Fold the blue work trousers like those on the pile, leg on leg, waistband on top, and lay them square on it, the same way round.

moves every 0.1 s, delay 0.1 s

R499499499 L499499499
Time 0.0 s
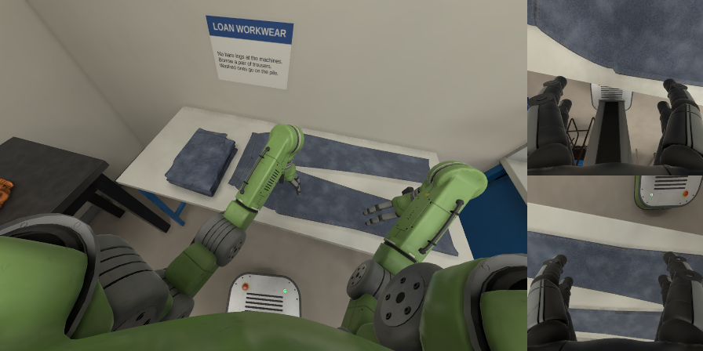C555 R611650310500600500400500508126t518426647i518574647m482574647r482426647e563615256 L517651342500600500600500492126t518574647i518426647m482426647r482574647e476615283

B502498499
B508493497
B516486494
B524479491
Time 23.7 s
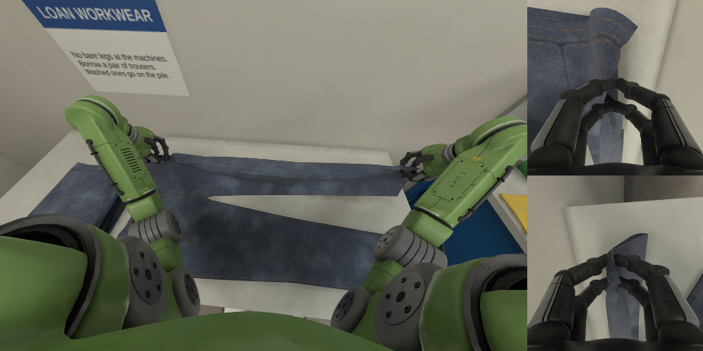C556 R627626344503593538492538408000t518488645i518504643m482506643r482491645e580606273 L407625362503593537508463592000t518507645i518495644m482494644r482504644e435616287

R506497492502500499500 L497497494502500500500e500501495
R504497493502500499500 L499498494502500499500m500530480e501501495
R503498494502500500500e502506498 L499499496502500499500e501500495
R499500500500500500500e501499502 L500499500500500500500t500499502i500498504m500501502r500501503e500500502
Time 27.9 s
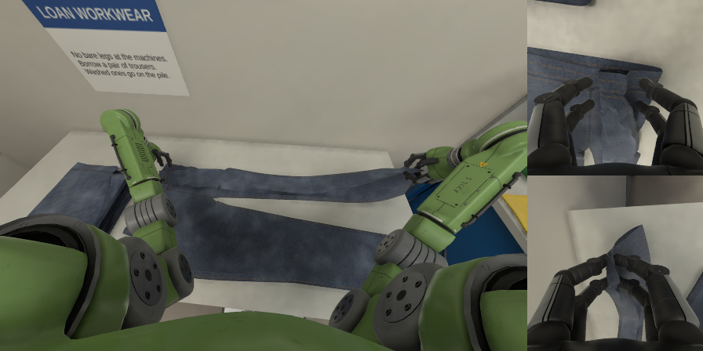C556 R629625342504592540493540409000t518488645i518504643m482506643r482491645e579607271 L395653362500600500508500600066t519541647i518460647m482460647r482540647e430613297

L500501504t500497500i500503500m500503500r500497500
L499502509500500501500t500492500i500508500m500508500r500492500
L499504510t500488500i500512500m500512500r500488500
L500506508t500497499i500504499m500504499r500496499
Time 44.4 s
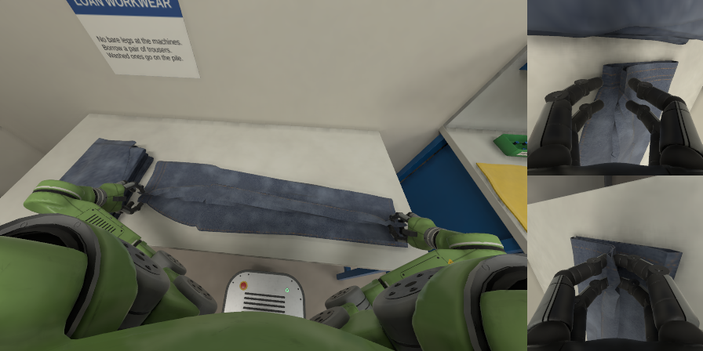C555 R623660309505585553493553415000t518488645i518504643m482506643r482490645e555634246 L381652332504589546507454588035t519525647i518475647m482475646r482525647e436632265

L513484499492500500500t500506500i500493500m500494500r500507500
L517485499492500501500i500496500m500497500r500503500
L520485500492500501500t500505500i500494500m500494500r500506500
Re503506501 L523485500493500500500t500504500e511477499
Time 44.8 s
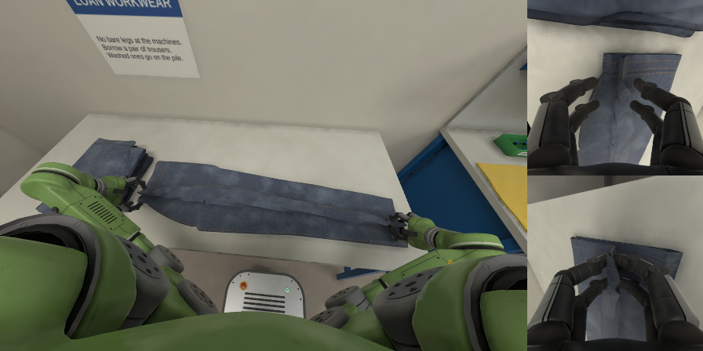C555 R623660309505585553493553415000t518488645i518504643m482506643r482490645e555634245 L386646331503593536507464593047t519532647i518469647m482469647r482531647e436626267

Re502507501 L526485500493500500500t500505500i500495500m500495500r500505500e514474497
L529486500492500500500i500496500m500496500r500504500
L532486501492500501500t500505500i500495500m500495500r500505500
L530488501493500500500t500504500i500496500m500495500r500505500
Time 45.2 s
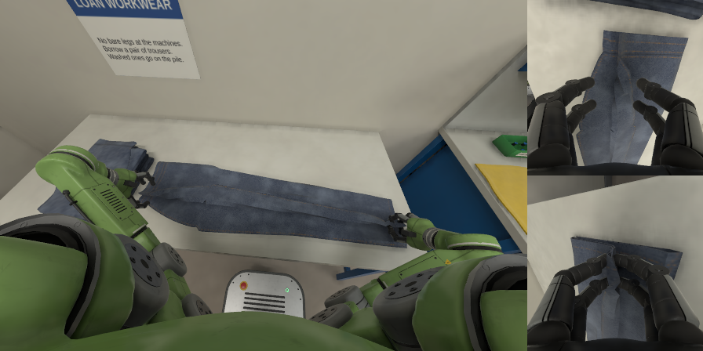C555 R623661309505585553493553415000t518488645i518504643m482506643r482490645e555637246 L397641331502597526507474596057t519537647i518464647m482464646r482536647e441619266

L524490501495500500500i500497500
L515495501i500498500
L507498501
hold
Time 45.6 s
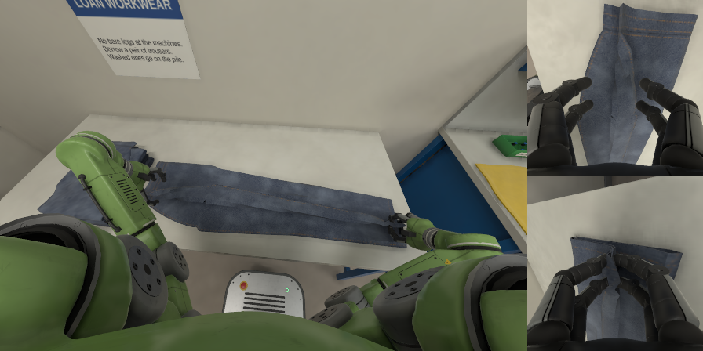C555 R623661309505585553493553415000t518488645i518504643m482506643r482490645e555637246 L407637332501598518507482598065t519540647i518460647m482459646r482541647e445613265

L500500499
hold
hold
hold
R500500499497500501500
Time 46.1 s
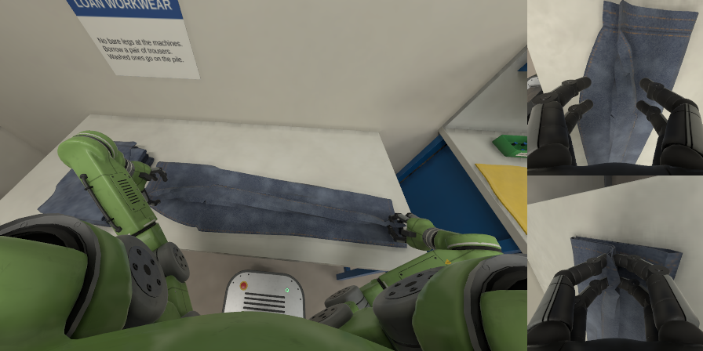C555 R623661309504585553493553415000t518488645i518504643m482506643r482490645e555637246 L407638332501598519507481598065t519541647i518459647m482459646r482541647e445613265

R500500499493500501500t500522489i500474484
R500500499489500501500t500516492i500482490m500480490r500523487
R500500499487500501500t500505498i500499499m500497499r500507497
R500499499485500501500t500492501i500516503m500513503r500490501
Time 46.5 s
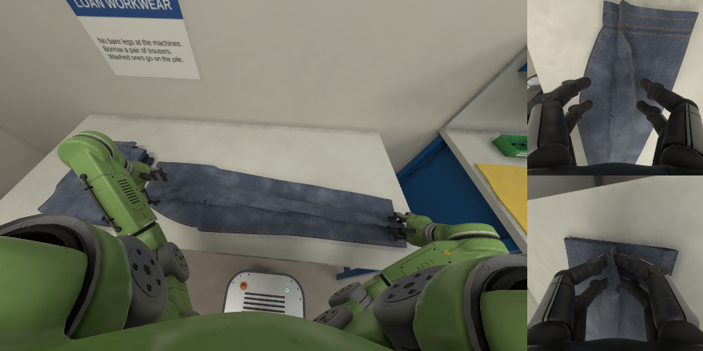C555 R623662308503590543492543410000t518488645i518504643m482507643r482490645e558636247 L407638332502598519508481598065t519541647i518459647m482459646r482541647e445613265

R500499499484500501500t501495502i500513504m500511504r500493502
R500500499484500501500t501489502i500518503m500517503r500486502
R500501500485500502500t500496501i500507501m500507501r500494501
R500500500485500502500t500493500i500508500m500508500r500492500
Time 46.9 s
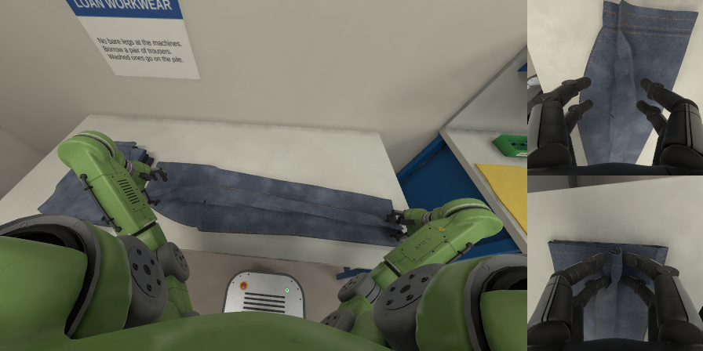C555 R623662307502598522492522403024t519480647i518520647m482520647r482480647e563631252 L407638332502598519508481598065t519541647i518459647m482459646r482541647e445613265

R500500500485500501500t500499500i500501500m500501500r500499500
R500501500488500501500t500494500i500506500m500506500r500494500
R500501500491500501500t500490500i500510500m500509500r500490500
R499500500495500500500i500509500
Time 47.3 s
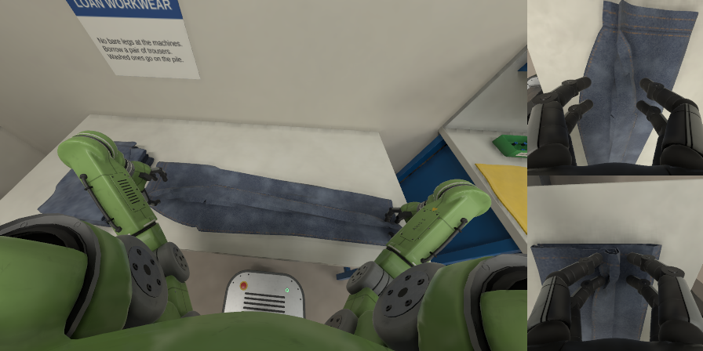C555 R623663307500600503491503400034t519475647i518525647m482525647r482475647e567625257 L407638332501598519508481598065t519541647i518459647m482459646r482541647e445613265

hold
hold
hold
hold
hold
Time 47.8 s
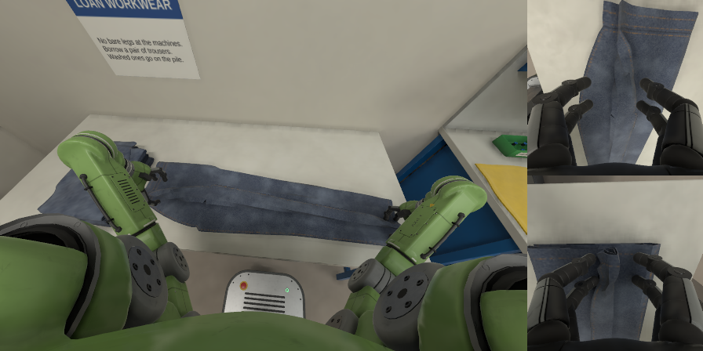C555 R622663307500600500491500400050t519467647i518533647m482532647r482467647e568623258 L407638332502598519508481598065t519541647i518459647m482459646r482541647e445613265

hold
hold
hold
R499500495
R499502491
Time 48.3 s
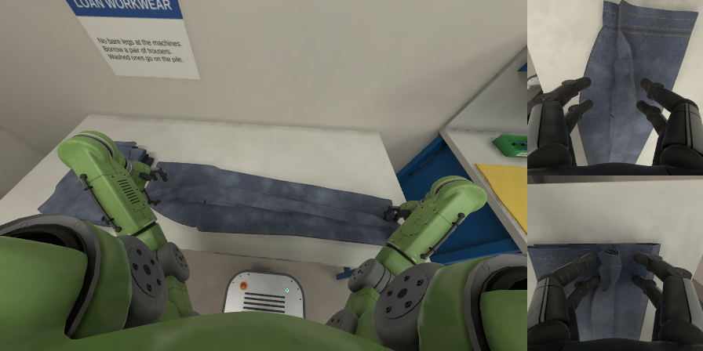C555 R622663307500600500491500400050t519467647i518533647m482533647r482467647e568623258 L407638332502598519508481598065t519541647i518459647m482459646r482541647e445613265

R499502489
R499500489
R499499489
R499499489
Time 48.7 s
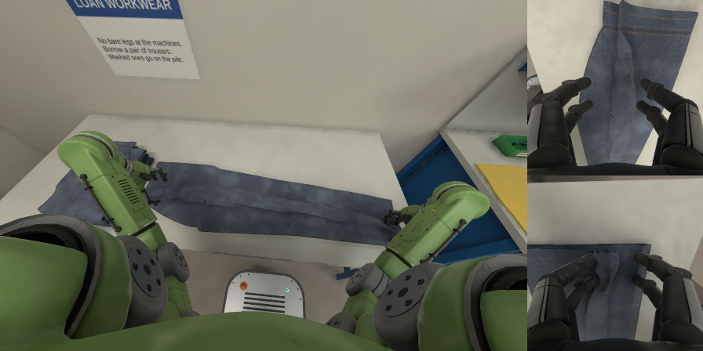C555 R622663303500600500491500400050t519467647i518533647m482533647r482467647e566624256 L407638332501598519508481598065t519541647i518459647m482459646r482541647e445613265

R499499489
R499500489
R499500489
R499500489
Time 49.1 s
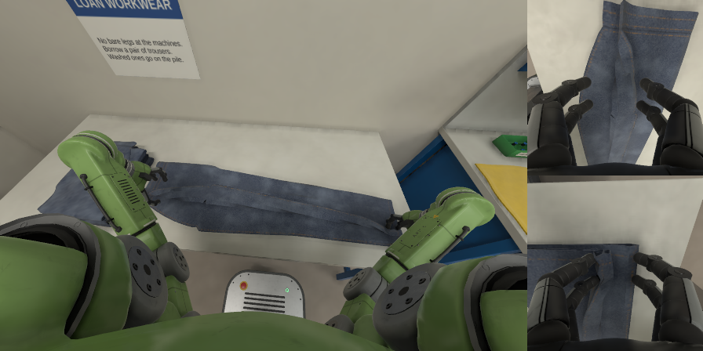C555 R622663299500600500491500400050t519467647i518533647m482533647r482467647e564624254 L407638332502598518508481598065t519541647i518459647m482459646r482541647e445613265

R499499489
R499500489
hold
R500500497
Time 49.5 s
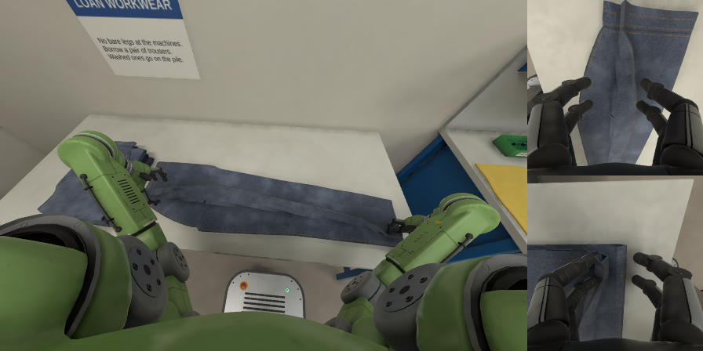C555 R621663295500600500491500400050t519466647i518533647m482533647r482467647e562624252 L407638332502598519508481598065t519541647i518459647m482459646r482541647e445613265

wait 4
Rr500501500
hold
R500500498
R499500493
R499500488e496503496
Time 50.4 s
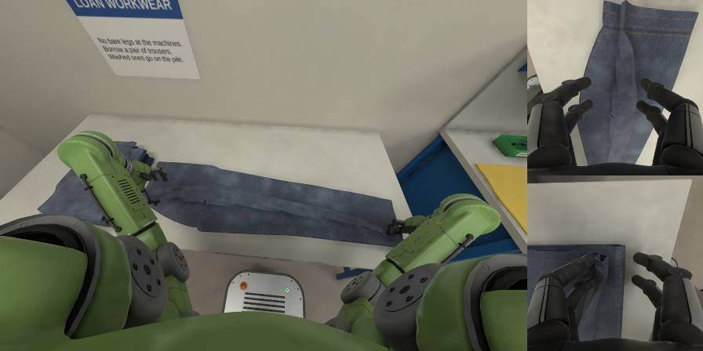C555 R621663295500600500491500400050t519466647i518533647m482533647r482466647e562624251 L407638332502598519508481598065t519541647i518459647m482459646r482541647e445613265

R499500486e495504495
R499500486
R499499487
R498500487
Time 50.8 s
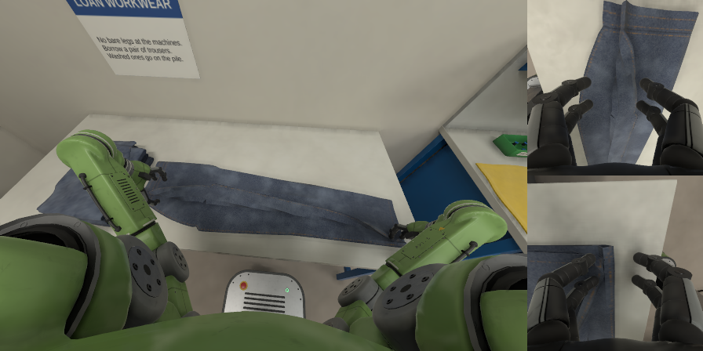C555 R621663290500600500491500400050t519466647i518533647m482533647r482467647e560624249 L407637332501598519508481598065t519541647i518459647m482459646r482541647e445613265

R499498488
R498496488
R498493490
R497491493
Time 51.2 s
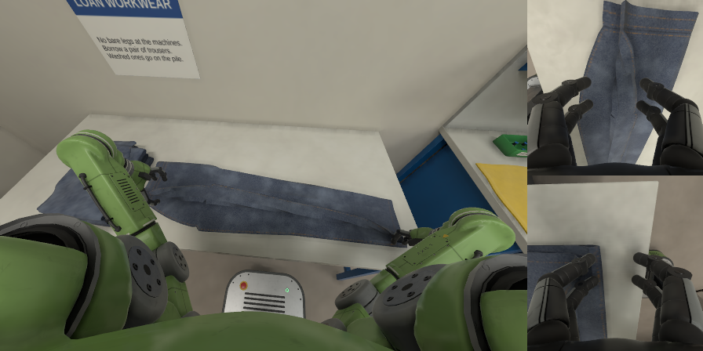C555 R620662285500600500491500400050t519466647i518533647m482533647r482467647e558623248 L407637332502598519508481598065t519541647i518459647m482459646r482541647e445613265

R497490496
R496490498
R496489500
R495489501
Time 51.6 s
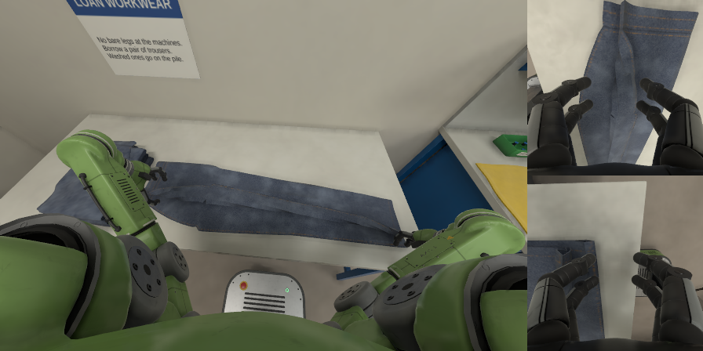C555 R619658283500600500491500400050t519466647i518533647m482533647r482467647e556620247 L407637332501598519508481598065t519541647i518459647m482459646r482541647e445613265

R494488501
R494488501
R496492501
hold
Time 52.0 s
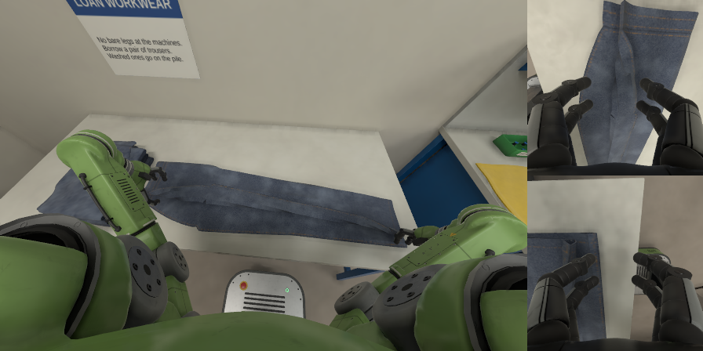C555 R617653284500600500491500400050t519466647i518533647m482533647r482467647e555617246 L407637332501598519508481598065t519541647i518459647m482459646r482541647e445613265

hold
hold
R500500499
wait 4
R500496499e501499501 L500496499e500498501
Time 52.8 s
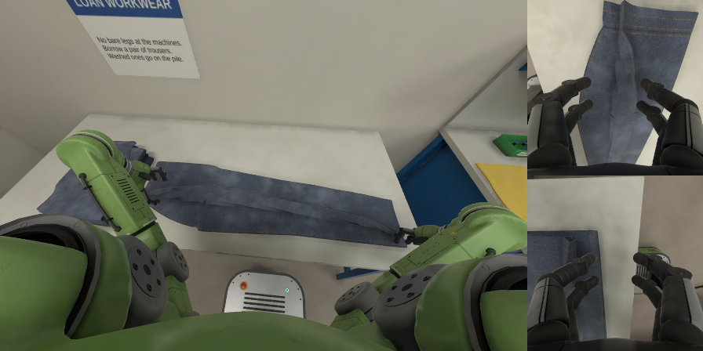C555 R617653284500600500491500400050t519466647i518533647m482533647r482467647e555616246 L407637332502598519508481598065t519541647i518459647m482459646r482541647e445613265

R500490499e501493501 L500489499e499491502
R500482499e501484500 L500481500e499483502
R500475499e500476500 L500475499e499479501
R500473499e500474500 L500474499e500477500
